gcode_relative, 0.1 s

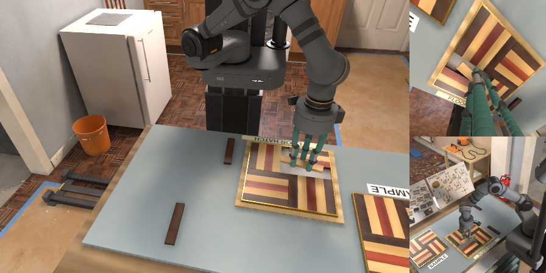R 422 256 64, 0 -2 -100, 97 -23 1, 35. Base. Camera 1062 117 667, -75 -17 -64, -19 98 -4

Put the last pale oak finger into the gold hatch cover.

G91 G1 X-3.4 Y7.4 Z-2.9 A-0.1 B-0.1 C3.5 S25.7
